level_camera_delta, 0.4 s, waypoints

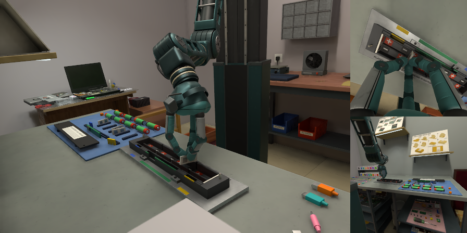R 9 245 516, -8 99 -12, -59 5 81, 2, tips 0 -11 153, 7 4 152, -7 4 152. Base. Camera 1161, -2 29 96, 100 8 0

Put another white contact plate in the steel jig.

R501508503500499499498t500509496i493496496m508496495 B500500500
